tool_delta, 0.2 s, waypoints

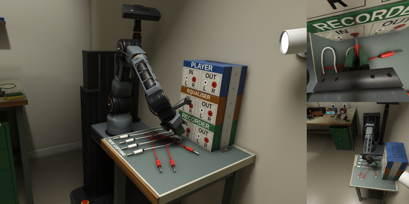R 133 378 872, 52 78 35, 57 -1 -82, 12. Base. Camera 431, 2 28 96, 100 -6 0

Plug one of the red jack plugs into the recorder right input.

R505499504501500500488 B500500500
